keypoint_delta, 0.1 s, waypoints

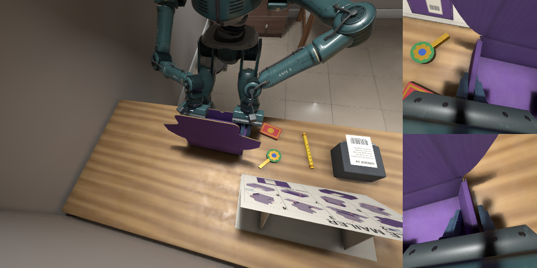R -124 691 392, -15 87 -47, -95 1 32, 38. L 89 690 343, -12 87 -48, -96 3 29, 9. Base. Camera 726, -11 88 47, 99 13 0

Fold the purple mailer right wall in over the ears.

R496502500467504512507498498 L496502500513502498504500501 B500499500
